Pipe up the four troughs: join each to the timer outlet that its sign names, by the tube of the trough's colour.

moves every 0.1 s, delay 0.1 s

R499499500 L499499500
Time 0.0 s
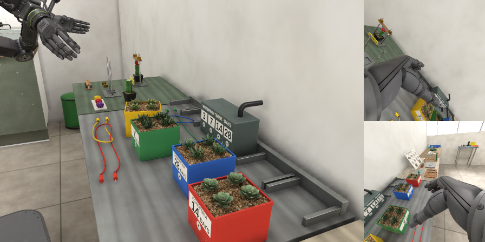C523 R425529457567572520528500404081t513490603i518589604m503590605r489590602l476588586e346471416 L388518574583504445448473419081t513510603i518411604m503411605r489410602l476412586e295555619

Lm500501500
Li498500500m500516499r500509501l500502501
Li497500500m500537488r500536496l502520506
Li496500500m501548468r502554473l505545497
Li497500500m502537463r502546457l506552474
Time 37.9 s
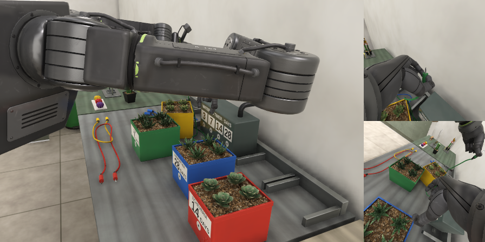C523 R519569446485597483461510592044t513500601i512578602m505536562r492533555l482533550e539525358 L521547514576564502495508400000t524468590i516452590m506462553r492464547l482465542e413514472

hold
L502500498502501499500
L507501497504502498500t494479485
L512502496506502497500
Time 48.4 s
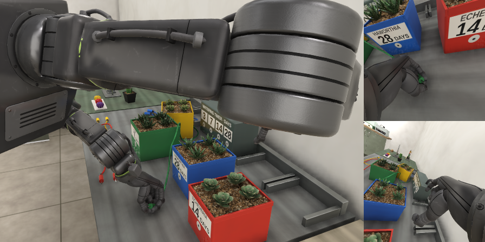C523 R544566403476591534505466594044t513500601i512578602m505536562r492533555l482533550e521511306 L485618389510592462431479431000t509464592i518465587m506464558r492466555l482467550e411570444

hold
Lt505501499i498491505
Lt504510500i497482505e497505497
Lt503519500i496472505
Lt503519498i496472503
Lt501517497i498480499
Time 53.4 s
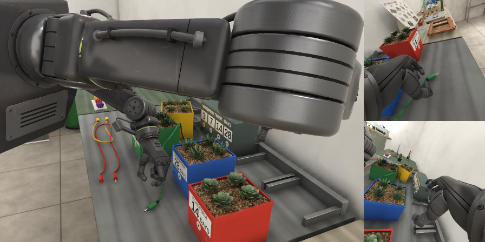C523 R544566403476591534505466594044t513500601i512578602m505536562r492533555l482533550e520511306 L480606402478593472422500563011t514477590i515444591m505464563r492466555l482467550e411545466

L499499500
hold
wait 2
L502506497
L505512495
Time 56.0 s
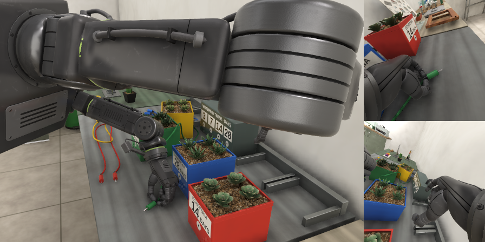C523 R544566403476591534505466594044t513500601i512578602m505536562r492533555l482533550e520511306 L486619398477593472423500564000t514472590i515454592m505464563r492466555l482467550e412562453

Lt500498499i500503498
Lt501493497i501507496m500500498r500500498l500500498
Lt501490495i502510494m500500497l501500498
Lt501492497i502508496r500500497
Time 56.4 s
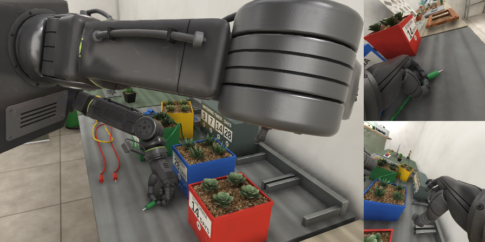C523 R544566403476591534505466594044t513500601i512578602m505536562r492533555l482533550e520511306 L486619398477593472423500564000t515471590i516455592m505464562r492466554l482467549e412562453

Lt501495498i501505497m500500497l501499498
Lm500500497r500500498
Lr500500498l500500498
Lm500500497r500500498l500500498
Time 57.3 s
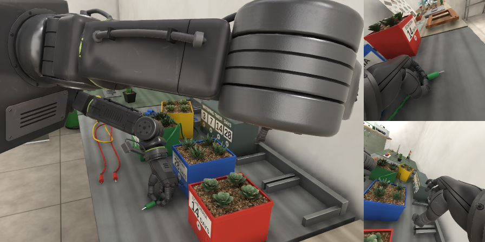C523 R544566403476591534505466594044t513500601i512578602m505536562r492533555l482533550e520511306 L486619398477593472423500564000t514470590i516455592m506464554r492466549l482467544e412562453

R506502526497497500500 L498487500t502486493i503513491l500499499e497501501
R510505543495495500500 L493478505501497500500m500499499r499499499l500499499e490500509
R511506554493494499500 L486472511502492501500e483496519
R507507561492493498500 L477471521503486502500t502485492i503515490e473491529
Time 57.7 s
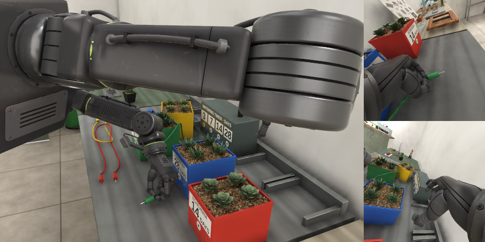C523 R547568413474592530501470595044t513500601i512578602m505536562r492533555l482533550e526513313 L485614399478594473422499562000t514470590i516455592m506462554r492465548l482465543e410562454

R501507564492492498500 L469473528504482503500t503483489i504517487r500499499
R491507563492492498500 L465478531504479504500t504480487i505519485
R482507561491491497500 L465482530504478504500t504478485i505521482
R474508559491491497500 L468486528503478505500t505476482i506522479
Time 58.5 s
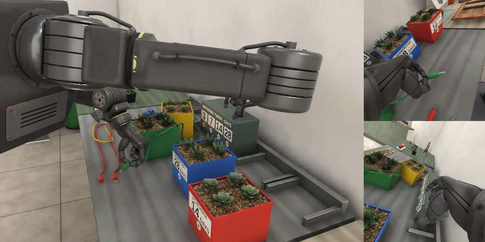C523 R537574454475597503479491597044t513500601i512578602m505536562r492533555l482533550e539524356 L466602417483594471402487517000t514468589i516456591m506462553r491464547l482465543e386557471

R455508546492491496500 L487498515503478506500t505476482i506523479m500500499l500500499e488496504
R450507540493492496500 L488500514503478506500t504480486i505521483r500499499e490496504
R445507534494492496500 L489500514502478506500t503484491i504517488m500500498r500499498e492497503
R442508529494493497500 L489500515501478506500t502487493i503514491r500499499l500499499
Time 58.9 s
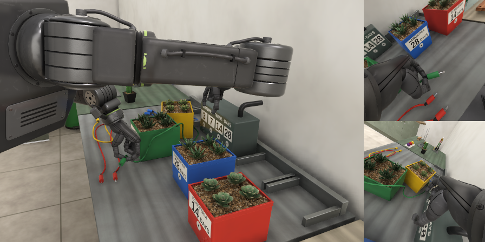C523 R521577470480597491469502595044t513500601i512578602m505536562r492533555l482533550e537525376 L461602423484594470403480490000t514468589i516456591m506462552r492464547l481465542e380556472

R443509525495494497500 L490499515501478506500e493496504
R450514520495495497500 L489499515501478506500m500500501e497487508
R461518514497496498500 L489500515500478506500e500478512
R476519508 L489500515500478506500r500501501l501501501e501475513
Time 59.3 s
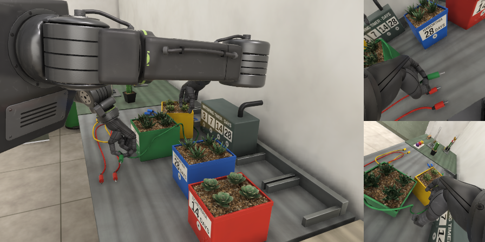C523 R503581478484597483462510592044t513500601i512578602m505536562r492533555l482533550e531525390 L458602428486593466411473464000t514469590i516456592m506462552r492463546l481464542e378555474

R489517503 L490500514499478506500e503474512
R497511500500500500500 L490499514499478506500e503474511
L490499514498478506500e502473511
R499501499 L489499515498478506500e503472510
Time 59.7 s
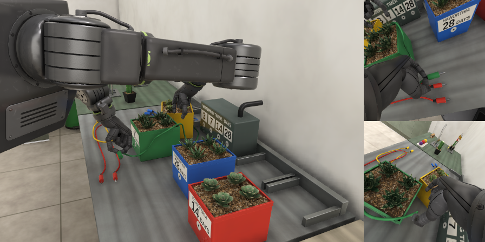C523 R499587479485597482461511591044t513500601i512578602m505536562r492533555l482533550e529528394 L454602433489592461425467442000t514469590i516456592m506462552r492464547l482465543e378546478

L490500514498479506500e505474508
R499500499 L493499510498485504500e504481505
hold
hold
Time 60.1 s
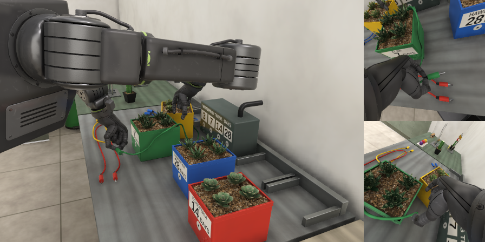C523 R499587479485597482461511591044t513500601i512578602m505536562r492533555l482533550e529528394 L452602438493590457442461428000t514469590i516456592m506462552r492464547l482465543e379537481

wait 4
L500500499
hold
hold
hold
L496500504499492502500e502491502
L493500509498485504500e503482504
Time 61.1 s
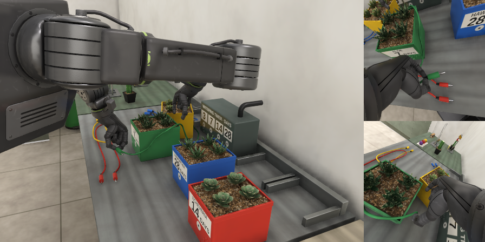C523 R499587479485597482461510591044t513500601i512578602m505536562r492533555l482533550e529528394 L452602438493590456443461428000t514469590i516456592m506462552r492464547l482465543e379537481

L491501512497479505500e502479505
L492501512496478504500e500486503
L493502511496478504500e500487503
L493502511496478504500e499490502
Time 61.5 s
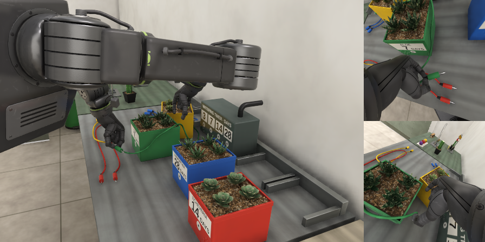C523 R499587479485597482461510591044t513500601i512578602m505536562r492533555l482533550e529528394 L450602441499588452461456419000t514469590i516456592m506462552r492464547l482465543e380531482

L493501511495478504500e497494501
L493502510495478503500
L493502510495478503500
L492502510495478502500e492498501
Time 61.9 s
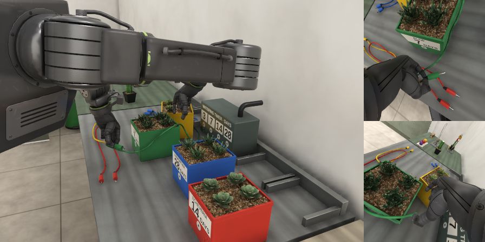C523 R499587479485597482461510592044t513500601i512578602m505536562r492533555l482533550e529528394 L448603445508585448486449415000t514469590i516456592m506462552r492464547l482465543e378529483

L492502510494478502500e493492502
L493502510494478501500e491494502
L493502510494478501500e488500501
L492502510494478501500e486505500
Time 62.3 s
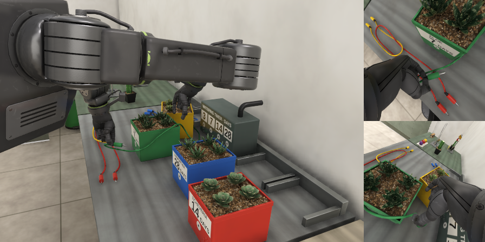C523 R499587479485597482461510592044t513500601i512578602m505536562r492533555l482533550e529528394 L446604449521581446510443418000t514469590i516456592m506462552r492464547l482465543e375528483

L493503510494478500500e486507499
L493505510494478500500e486507499
L495509509495480499500
L497513508496484499500e490515497
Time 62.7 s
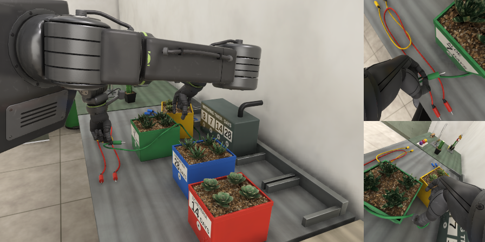C523 R499587479485597482461510592044t513500601i512578602m505536562r492533555l482533550e529528394 L444605452535578447531437428000t514469590i516456592m506462552r492464547l482465543e370530483

L500515506497490499500e495517496
L502515504e500513497
L502510502500498500500
hold
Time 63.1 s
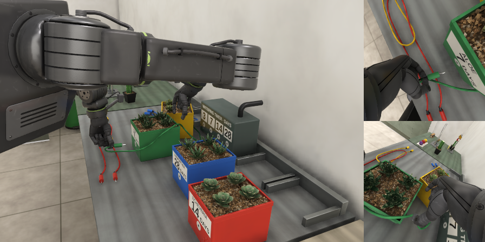C523 R499587479485597482461510592044t513500601i512578602m505536562r492533555l482533550e529528394 L444610455543575450541434437000t514469590i516456592m506462552r492464547l482465543e368534482

L500501499
hold
L499500499
hold
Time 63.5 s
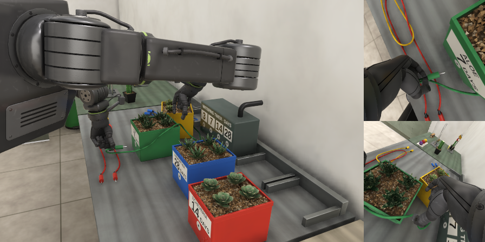C523 R499587479485597482461510591044t513500601i512578602m505536562r492533555l482533550e529528394 L445611455544575451541435437000t514469590i516456592m506462552r492464547l482465543e368535482

hold
R501503493 L501500500500498499500
R503508488 L503499501500496499500
R504517487 L506499501501494499500
R503524490 L508499501502493499500
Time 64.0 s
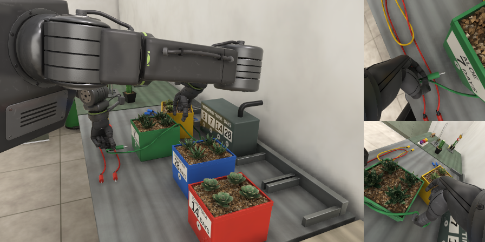C523 R499589477485597482461510592044t513500601i512578602m505536562r492533555l482533550e529529393 L445611456546575452542434438000t514469590i516456592m506462552r492464547l482465543e368536482

R499525494 L509500502502493498500
R496521496 L508500502501493498500
R494512497 L506499502501495499500
R493506497 L504499501501496499500
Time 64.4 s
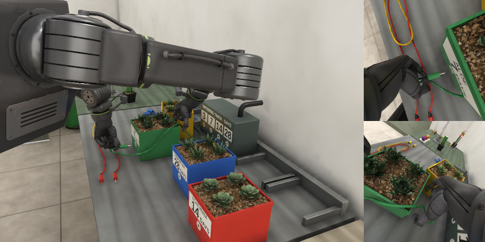C523 R499597475485597482461511591044t513500601i512578602m505536562r492533555l482533550e529533391 L449611457551575457546434440000t514469590i516456592m506462552r492464547l482465543e370537481

L504499501
L504500501
L505500501
R499499499 L505499502
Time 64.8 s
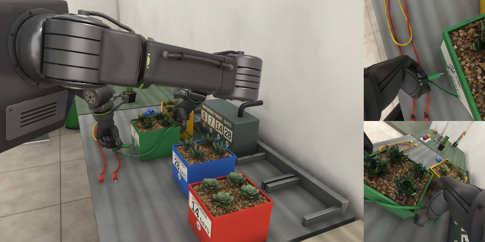C523 R498598475485597482461510592044t513500601i512578602m505536562r492533555l482533550e529533391 L451611458552575459548435441000t514469590i516456592m506462552r492464547l482465543e372537481

L505499501
L504499502500499501500
L504499501
L504499501500500500500
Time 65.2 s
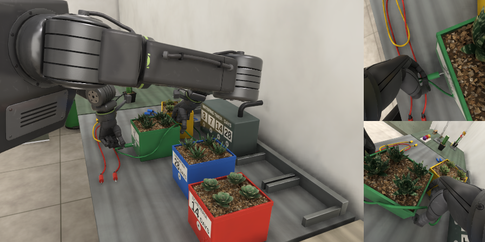C523 R498598475485597482461510591044t513500601i512578602m505536562r492533555l482533550e529533391 L452611458552575459548435441000t514469590i516456592m506462552r492464547l482465543e373537481

L504499501
L503500501501501498500t503483490i504516488
L503500501502504496500t504481488i505519485
L502500501503508493500t504478486i505521483
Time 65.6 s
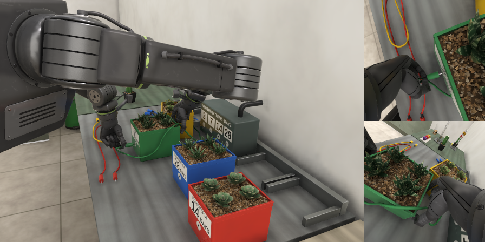C523 R498598475485597482461510591044t513500601i512578602m505536562r492533555l482533550e529533391 L453611459552575459547435441000t514469590i516456592m506462552r492464547l482465543e374538481

L502500500503511492500t505476483i506522480
L500500499503511492500t505475480i506524477
L500499499t506474480i507525476
L501499499501502498500
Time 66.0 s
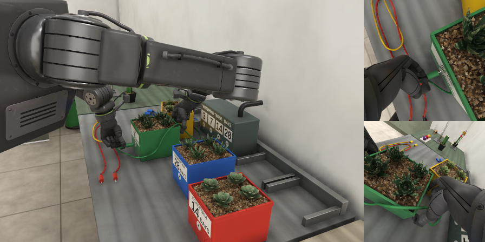C523 R498598475485597482461511591044t513500601i512578602m505536562r492533555l482533550e529533391 L454611459554572456534433434000t514468589i516455592m506462552r492464547l482465543e371538481

hold
hold
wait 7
R499500502
R498500505 L502499499500499500500
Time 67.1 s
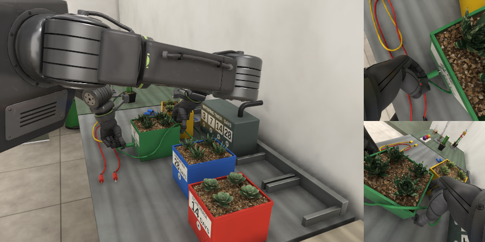C523 R498598475485597482461511591044t513500601i512578602m505536562r492533555l482533550e529533391 L454611459554571456534433433000t514468590i516455592m506462552r492464547l482465543e370538481

R497500505 L505499500500498501500
R497500502 L509498501499497502500
R497500499 L512498502499497503500e517497500
R497501497 L513497502499497503500
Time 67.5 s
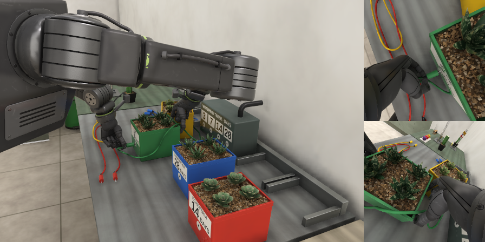C523 R497598476485597482461511591045t512500601i512578602m505536562r492533555l482533550e528534393 L454611459554572456536433435000t514468589i516455592m506462552r492464547l482465543e372538481

R496501497t501500500i501500500 L513497502499497503500
R494502497i503500500 L512497502499497503500
R493502496t504499500 L510497502499497502500
R492502496t506499500i504499501 L509497501500497502500
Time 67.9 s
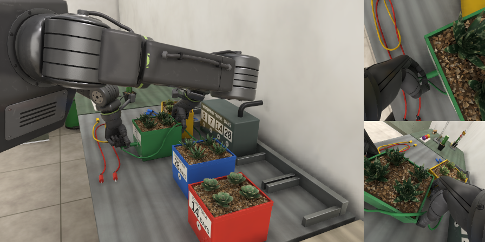C523 R497598476485597483462510592044t508501601i510579601m505536562r492533555l482533550e528534393 L458611460553573457541434437000t514467589i516454592m506462552r492464547l482465543e376537481

R491502495t508499500 L509497501
R490503495t509498500i505497501 L508497501500499501500
Rt511498501i506497502e499499502 L507497501
Rt512497501 L504497504t506483489i507526475
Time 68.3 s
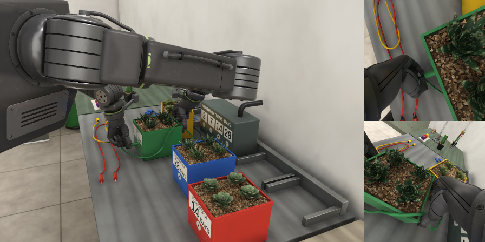C523 R497598476485597483463510592044t506502600i510581601m505536562r492533555l482533550e529533392 L459611459552574458544434439000t512461585i515454592m506462552r492464547l482465543e378538481

R492501497t512497500i507495502 L498498505502502496500t505487495i506521477
R494501498t512496500 L493499504503505493500t506488497i506520479
R496500498i508495501 L489500502505506489500
R497499499t510498499 L487501500505506488500t505488497
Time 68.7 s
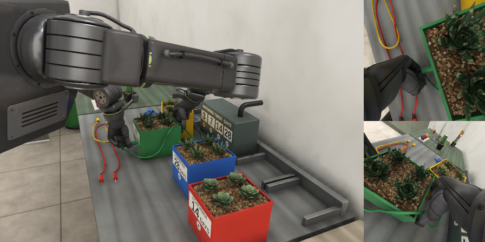C523 R498599476484597483463510592045t512500601i510580602m505536562r492533555l482533550e529533393 L459611459554573459542434438000t514455580i517462590m506462553r492464547l482465543e377538481

Ri507496501 L488500499504504491500i506520478
Rt504499499
R496499498t501500500
R497499498t495501501
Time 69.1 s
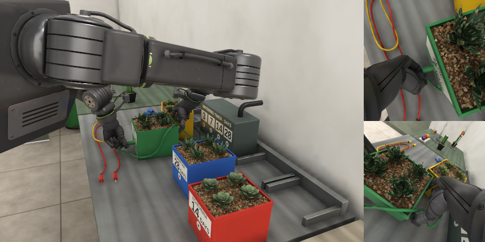C523 R498599476484597483462510592046t521498600i516577602m505536562r492533555l482533550e528533393 L457611459560569459531433433000t515455580i517463590m506462553r492464547l482465543e370539481

Rt492501501i501499500
hold
Rt496501500i500499500
Ri499500500
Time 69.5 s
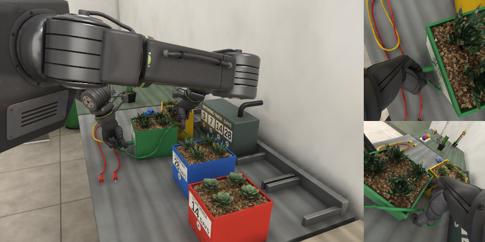C523 R497599476485597482461511592045t514499601i517577602m505536562r492533555l482533550e528533393 L456611459560569459531433433000t515455580i517463590m506462553r492464547l482465543e369539481

Lt504491499i505517482
Ri499500500 Lt503495502i504514486m500500499r500499499l500499499
Lt502498504i503511490m500500498
Ri499501500 L499500499501501497500t501500505i502509492m500500499
Ri498501500 L499500499503503493500
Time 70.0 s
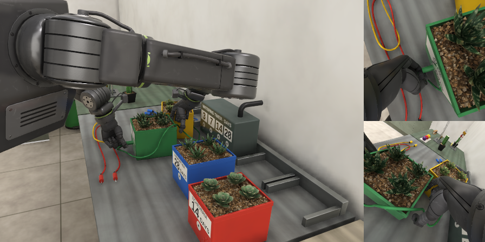C523 R497598476485597482461511592044t513500601i515577602m505536562r492533555l482533550e528533393 L456611459560569459531433433000t515455580i517462590m506461552r492463546l482464542e369539481

L499500499503504492500t502499505m500501501l500501501
L499499500503503494500i503511490r500500501
hold
hold
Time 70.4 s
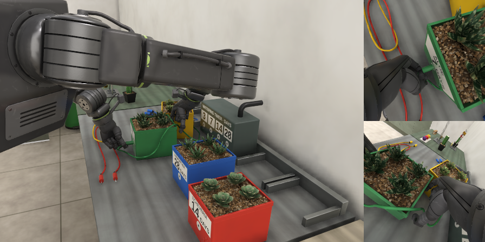C523 R497598476485597482461510591045t513500601i513578602m505536562r492533555l482533550e528533393 L456611459563566459523433429000t515456581i517461591m506462552r492463546l481465542e366541480

hold
Lt502497502i503513487
Lt502494501i504515485
Lt503492499i505517482
Lt503490498i505519480
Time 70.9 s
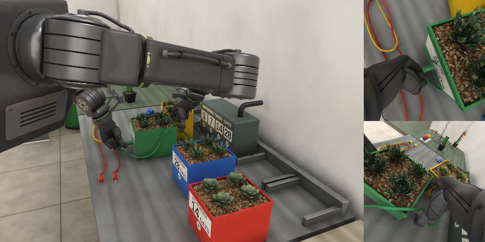C523 R497598476485597482461510591045t513500601i513578602m505536562r492533555l482533550e528533393 L456611459564565459523433429000t515455581i517462591m506462552r492463547l481465543e366541480

Lt504489496i506520477
Rt500504495i500495493 Lt503491500i504518484m500500501r500501501l500500501
Rt500511489i500489489 Lt500510518i499500506m500499503r500502503l500500502
R502499499t500512490i500489490 Lt500537525i495467516m500501507r500502506l501502505e498504499
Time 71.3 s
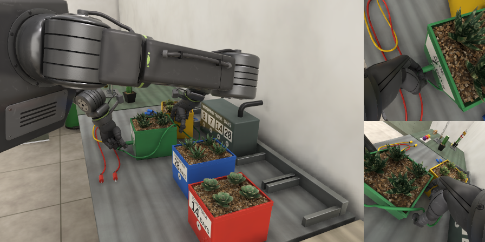C523 R497598476485597482461510591040t513502599i513574599m505536562r492533555l482533550e528533393 L456611459564565459523433429000t515455581i517462591m506462552r492464547l481465543e366541480

R505498500t500510494i500490495 Lt497549522i496456512m500501506r500502507l501502506
R507492501t501509498i501491499 L499500499i498462503m500501506r500501506
R506481501t501510500i501492500 L498501499t499526501i501480499m499500508r500500504l500500503e497505498
R504468501t501508498i501494498m500500499l501500499 L495501500t500510499i501487498m499500508
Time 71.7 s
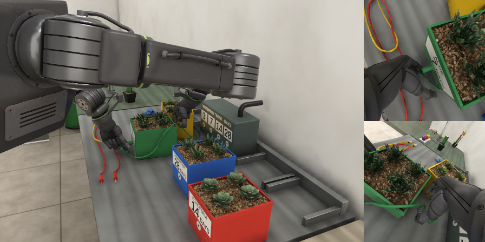C523 R499597476485597482461510591021t513516591i514561592m505536562r492533555l482533550e528533393 L456610459564565459523434429042t512499605i512426607m506464558r492466555l482467549e365542480

R502456501t500497500i500498500m501500500l501500500 L489500501i500487497m499499508l500500501
R502456499500503500500t500500499i500497500 L481499502i499486496m500498506
R504467497500508502500t500499501i500498501 L472496503i499486496
R507479495501514503500t500503500e508487487 L472494505500503501500i498487496m500499499r500500499
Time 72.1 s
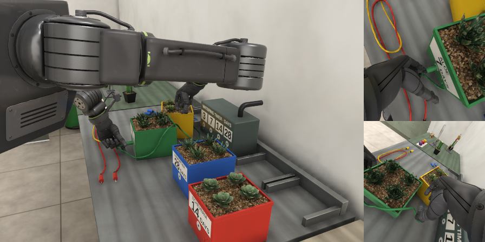C523 R500583477484597483463510592016t514519590i514557591m506536562r492533555l482533550e530527392 L452610460564565459522434429051t512505605i514421607m505463566r492466556l482467550e362542479

R510486493501517504500t500504499i500498499 L481491508502508503500i498488496m500500496
R512487492502519504500t501512495i502488494m500500498r500501499l500500499 L492490511504514504500i498493497m500501496
R513488491502520505500t500501500i500501500m499500500r500500501l499500500 L499489514505518506500i500503501
R513488492502521505500t500499501i499503501l500499500 L500488516506521506500i500507502e509477507
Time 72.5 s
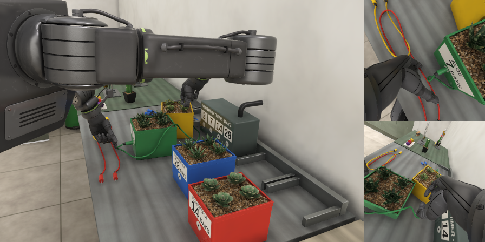C523 R503578475477597488482508598004t514526588i515550589m506536561r492534555l482533550e534523386 L446607463557569455517436425057t512505605i512408603m505463563r492466555l482467550e355538480

R513487492503521504500i499507503r500500501l500500501 L500487517507522506500e509476507
R512487492503520504500 L499486517507522505500i500503501e507477506
R511487491503520504500 L499487517507521505500
R511488491503520504500 L500487516508521505500
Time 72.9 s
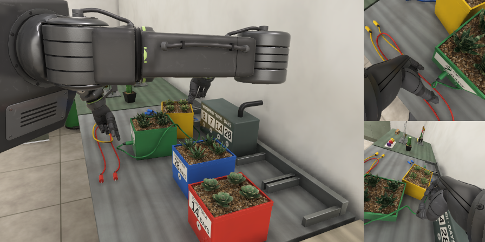C523 R508574473470595498507504600011t514523590i515556591m505536562r492534556l482533550e536520378 L445603469539576448500443418052t512506605i512418606m505464563r492466555l482467550e358530482

R511488492503519503500 L500487516509521504500
R510489493503517503500 L500487516509521504500
R508490494503514502500 L500487517509521503500
R505493495502510501500 L500487517509521503500
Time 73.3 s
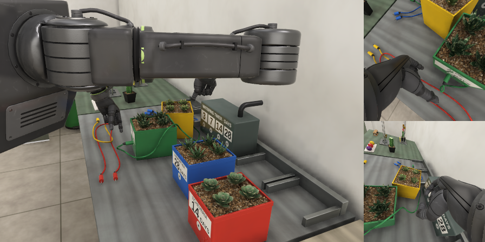C523 R512570471467594509529501596011t514523590i515556591m505536562r492534556l482533551e538519372 L445599475521583448481451415053t513506605i512417606m505464563r492466555l482467550e359524483

L500486516509521503500
R500499499501502500500 L501487516509521503500e508485502
Re500497501 L503487518509521502500
L507487520510521501500
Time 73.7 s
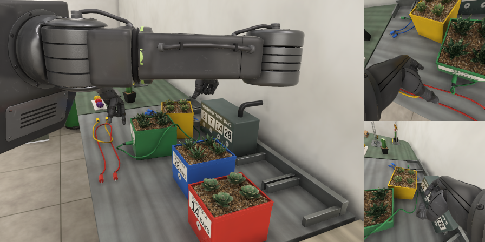C523 R513569470467593513536500593011t514523590i515556591m505536562r492534556l482533551e539519369 L445594481505589454461460417053t513506605i512417606m505464563r492466555l482467550e361520484

L512485521510521500500
L516487522510521500500
L521487524510521500500
R499499499 L524487526510520499500
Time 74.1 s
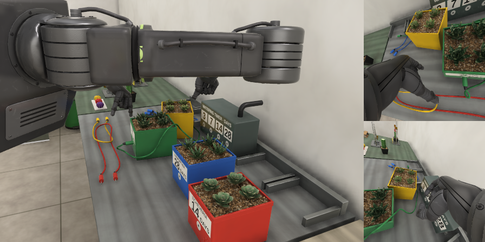C523 R513569470467593513536499593011t514523590i515556591m505536562r492534556l482533551e539518370 L449590489494593465441468426053t513506605i512417606m505464563r492466555l482467550e365515484

L526486527511520498500
L526486527511520498500
L526486526511521497500
L526486527510521497500
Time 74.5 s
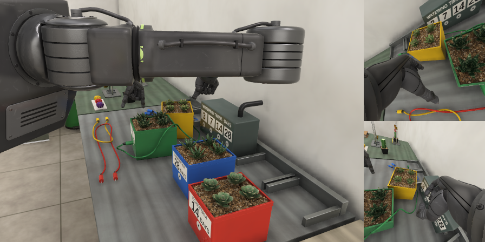C523 R513569470467593513536499593011t514523590i515556591m505536562r492534556l482533551e539518369 L458585500488597479424478439053t513506605i512417606m505464563r492466555l482467550e372514484

L526487528510521496500
L526486528510520495500
L526487528510520494500
L525487528510520494500
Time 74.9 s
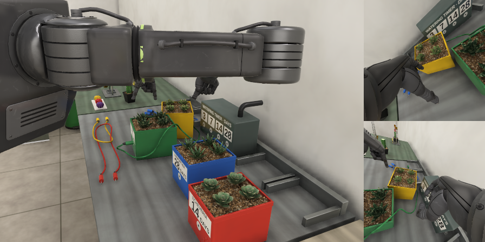C523 R513569470467593513536499593011t514523590i515556591m505536562r492534556l482533551e539518369 L467581510489599493410487459053t513506605i512417606m505464563r492466555l482467550e380516484

L524487527509520494500
L521489524508517494500
L517490519507514495500
L511493513505510496500
